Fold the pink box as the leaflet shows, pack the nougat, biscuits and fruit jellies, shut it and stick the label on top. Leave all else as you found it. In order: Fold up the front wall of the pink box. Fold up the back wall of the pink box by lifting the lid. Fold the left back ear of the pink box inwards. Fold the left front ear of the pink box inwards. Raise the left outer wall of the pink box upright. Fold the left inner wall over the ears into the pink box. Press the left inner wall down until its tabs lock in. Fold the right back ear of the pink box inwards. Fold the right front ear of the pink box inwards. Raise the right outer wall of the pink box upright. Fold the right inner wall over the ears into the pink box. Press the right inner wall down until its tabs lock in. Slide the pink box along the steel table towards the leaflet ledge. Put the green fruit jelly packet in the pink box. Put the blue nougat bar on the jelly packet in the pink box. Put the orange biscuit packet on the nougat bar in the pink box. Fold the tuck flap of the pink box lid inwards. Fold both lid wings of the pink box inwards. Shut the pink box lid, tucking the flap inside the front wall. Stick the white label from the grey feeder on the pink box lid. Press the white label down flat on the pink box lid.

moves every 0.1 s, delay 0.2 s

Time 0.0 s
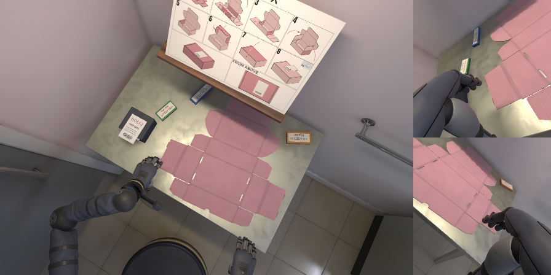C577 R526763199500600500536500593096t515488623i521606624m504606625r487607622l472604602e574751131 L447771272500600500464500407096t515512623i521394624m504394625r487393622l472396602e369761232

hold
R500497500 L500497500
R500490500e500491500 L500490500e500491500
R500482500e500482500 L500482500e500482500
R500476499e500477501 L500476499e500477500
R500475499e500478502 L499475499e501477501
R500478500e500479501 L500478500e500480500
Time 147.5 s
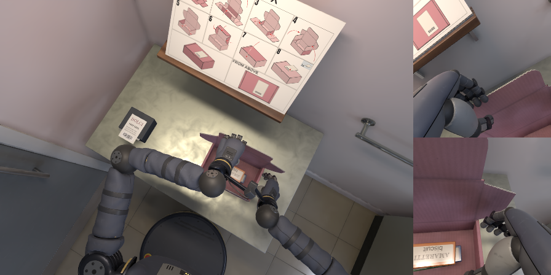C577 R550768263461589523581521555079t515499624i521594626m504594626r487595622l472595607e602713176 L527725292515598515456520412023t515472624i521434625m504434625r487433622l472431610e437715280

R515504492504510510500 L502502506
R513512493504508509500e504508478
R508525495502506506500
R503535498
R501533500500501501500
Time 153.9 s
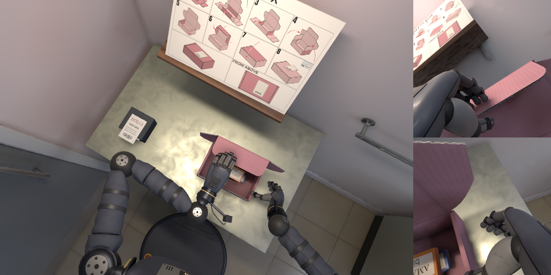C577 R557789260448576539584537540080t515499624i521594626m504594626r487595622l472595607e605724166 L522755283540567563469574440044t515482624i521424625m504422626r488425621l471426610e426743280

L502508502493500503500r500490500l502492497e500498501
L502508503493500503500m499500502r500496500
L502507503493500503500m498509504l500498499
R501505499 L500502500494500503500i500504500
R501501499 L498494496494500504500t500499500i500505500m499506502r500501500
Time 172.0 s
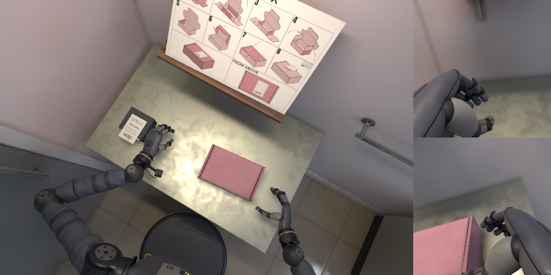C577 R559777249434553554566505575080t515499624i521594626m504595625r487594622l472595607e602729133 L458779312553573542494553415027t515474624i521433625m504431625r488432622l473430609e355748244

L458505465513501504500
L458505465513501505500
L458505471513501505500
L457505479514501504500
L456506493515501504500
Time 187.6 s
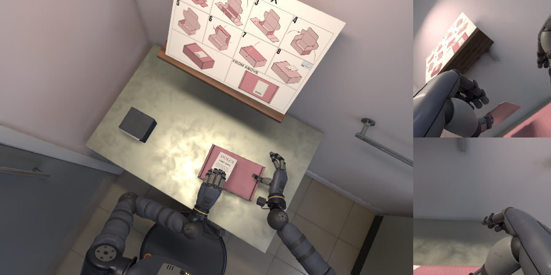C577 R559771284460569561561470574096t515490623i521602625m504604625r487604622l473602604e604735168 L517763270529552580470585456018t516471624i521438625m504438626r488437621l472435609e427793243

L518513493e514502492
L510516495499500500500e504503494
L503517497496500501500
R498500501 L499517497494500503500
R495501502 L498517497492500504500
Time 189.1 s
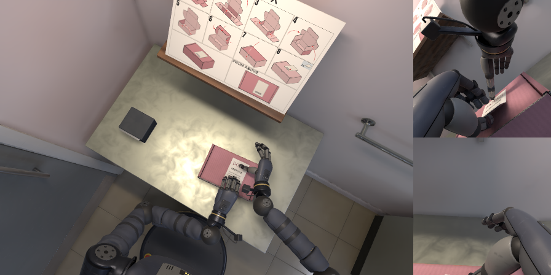C577 R544779293460569561560470574096t517490624i521602625m504604625r487604622l473602604e598744183 L527780264522570568463571440018t515471625i521438625m504438626r488437621l472435609e435796235

Rt493499500
R499505501t490499499
R500502500t489498499
R499495498t487498498
R498488495501500499500t487497498
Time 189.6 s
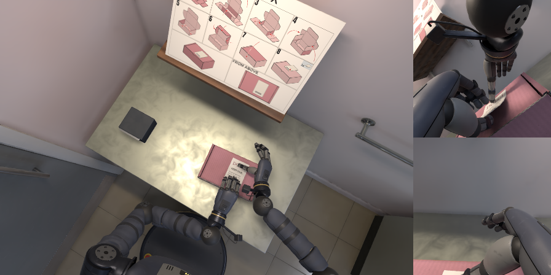C577 R544780293459569560560471574096t522492624i521602625m504604625r487604622l473602604e598744183 L527780264522570568463571440018t515472625i521438625m504438626r488437621l472435609e435796235

R496489488t490497498
R493494482t501499500
R493504484t505500501e502501493 Lt501499500
R495511491t506501501
R498514497t504501501
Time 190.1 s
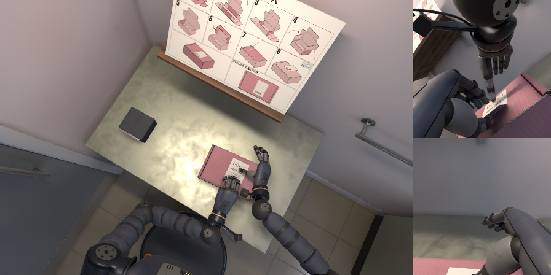C577 R542777287459568561560470574096t510489623i521602625m504604625r487604622l473602604e599743180 L527780265522570568463571440019t515472625i521438625m504438626r488437621l472435609e435796235

R499512499
R500510500
R499508501t494500500
Rt491499499
Rt489499499
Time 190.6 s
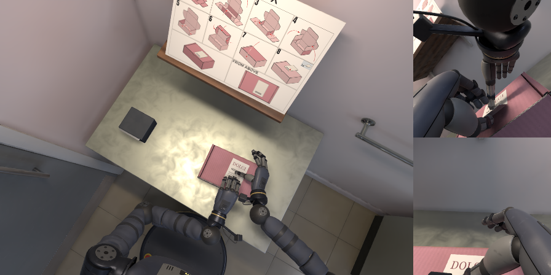C577 R541781285458568560560471574096t522490624i521602625m504604625r487604622l473602604e599745179 L527780264522569568463571440018t515471625i521438625m504438626r488437621l472435609e435796235

Rt487499499 Lt500500499
Rt486499499
Rt484499499
Rt483499498 Lt500498500
Rt482499498
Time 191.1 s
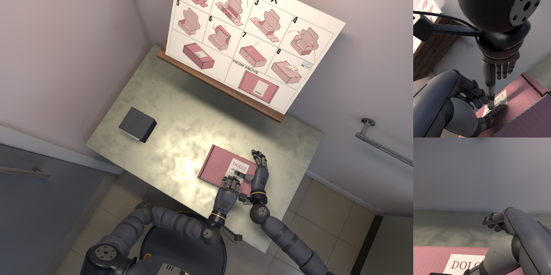C577 R541781286458568560560472574096t522491624i521602625m504604625r487604622l473602604e599745179 L527780264522570568463571440018t515471624i521438625m504438626r488437621l472435609e435796235

Rt482499498 L499500500
Rt481499498 L499500499
Rt481499497 L498500496
Rt480499497 L497500493e499500500
Rt480498497 L496498490
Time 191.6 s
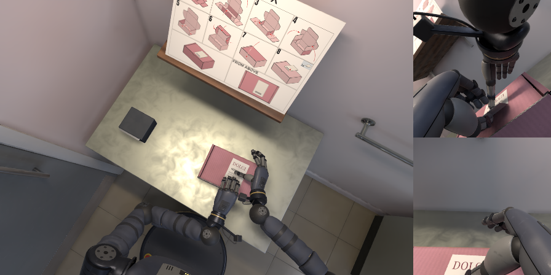C577 R540780286458568560561472574096t520491624i521602625m504604625r487604622l473602604e599745179 L526780264522570568463571440016t515469624i521438625m504438626r488437621l472435609e435797234

Rt479498496 L495496488
L496497488
Rt479498496 L497497491
Rt478498496 L498499496
L500500499
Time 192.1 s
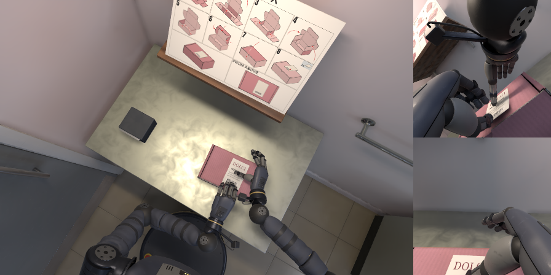C577 R540780286458568560561472574096t518491624i521602625m504604625r487604622l473602604e599745179 L524778257522569568463571440016t515469624i521438625m504438626r488437621l472435609e435798232

Rt478498495
hold
Rt477498495
hold
Rt476498495
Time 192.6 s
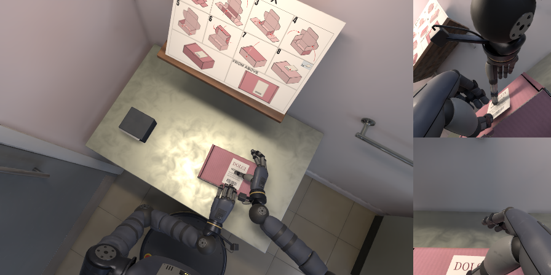C577 R540780286458568560561472574096t517491624i521602625m504604625r487604622l473602604e599745180 L523778257522570568463571440016t515469624i521438625m504438626r488437621l472435609e435798232

Rt477498495 L502501501
Rt479497495
hold
Rt480497495
hold
L499498501t500508500i500491500m500492500r500492500l500492500
R504508499t483496496 L493493503t500516500i500483500m500484500r500488500l500487500
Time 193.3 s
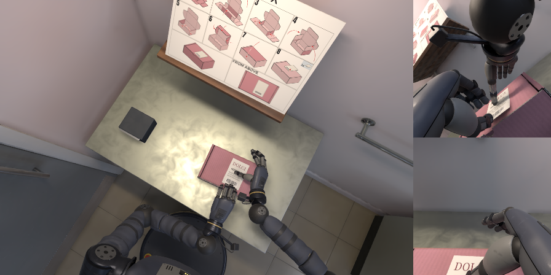C577 R540780286458568560561472574096t517490624i521602625m504604625r487604622l473602604e599745180 L523778257522570568463571440016t515469624i521438625m504438626r488437621l472435609e435798232

R504504499t484496496 L486488508t500519500i500481500m500481500r500483500l499483500
R503497499t485495496 L480484514t500513500r500487500l500487500
R501491495t486496496 L476482520e482494517
R497487488t492498497 L474483525r500496500
R492489482t502501501 L474484527
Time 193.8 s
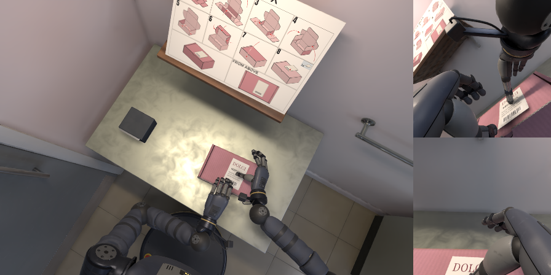C577 R541778285459569560561472574096t505486621i521602625m504604625r487604622l473602604e599744179 L515771262522570568463571440055t515488624i521418625m504418626r487419621l472416609e429796237

R490498478t510503504 L474485528
R491507480t511504504e501504492 L475488529e473490517
R495513489t507503502e500505496 L476492531e470488517
R497515497t503501501e498507499 L477494533
R499513500e498507499 L477495534
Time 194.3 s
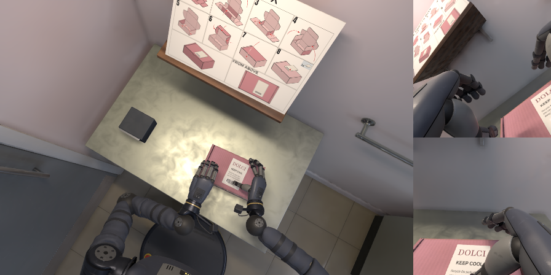C577 R537778275459568561560470574096t514489623i521602625m504604625r487604622l473602604e600745174 L501764278522570568463571440056t515489624i521418625m504417626r487417621l472415609e415791246

R500511499e499505499 L477495533
L477496533
Rt493499499 L479497532
Rt491498499 L482497528
Rt490498499 L487498520
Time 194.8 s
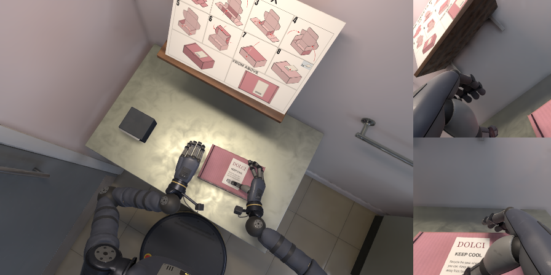C577 R537781275458568560560471574096t521491624i521602625m504604625r487604622l473602604e600746174 L489761296522570568463571440056t515489624i521418625m504417626r487417621l472415609e398784252

R499506501t489498499 L493499510
Rt488498499 L498500504
R499507501t487498498
Rt486498498
Rt485498498
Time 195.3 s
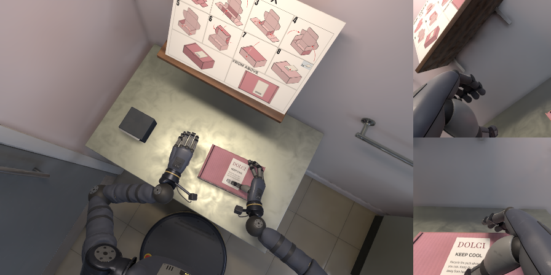C577 R537781275458568560560471575096t520491624i521602625m504604625r487604622l473602604e600745174 L485760302522570568463571440056t515489624i521418625m504417626r487417621l472415609e393781252

Rt485498498
Rt484498498
Rt484498497
Rt483498497 L500501501
Rt483498497
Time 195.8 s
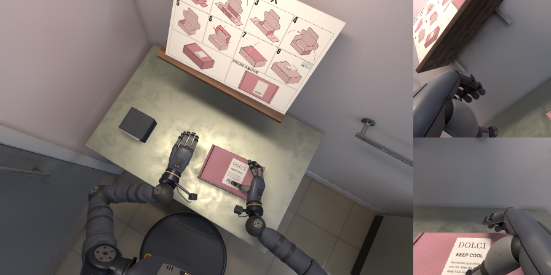C577 R536780275458568560560472574096t519490624i521602625m504604625r487604622l473602604e600745174 L485760302522570568463571440056t515489624i521418625m504417626r487417621l472415609e393781252

Rt482498497 L500501501
Rt482498497
Rt482498497
Rt481498497
R501505500
R501501500t480498496
R505495500
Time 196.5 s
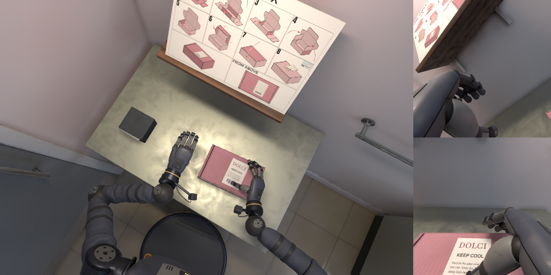C577 R536780275458568560561472574096t517490624i521602625m504604625r487604622l473602604e600745174 L485761302522570568463571440056t515489624i521418625m504417626r487417621l472415609e393781252

R511489498
R521486494t491499498
R530485491t505500501
R538487489t514501503e509480464
R544489487t514502503e507478460
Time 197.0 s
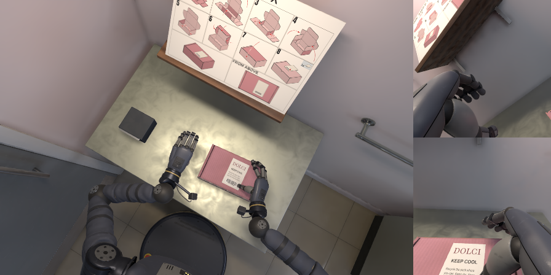C577 R543775273459569560560471574096t499488620i521602625m504604625r487604622l473602604e603740166 L485761302522570568463571440056t515489624i521418625m504417626r487417621l472415609e393781252

R547490486t510502502e504480459
R547490487e501482463
R544491488
R540492488
R531494491
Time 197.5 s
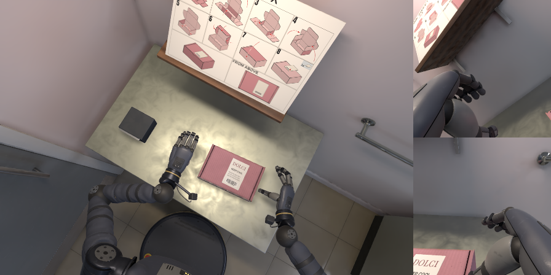C577 R567769266459568561560470574096t515490624i521602625m504604625r487604622l473602604e605730146 L485761302522570568463571440056t515489624i521418625m504417626r487417621l472415609e393781252

R520496494
R510498497
hold
hold
hold
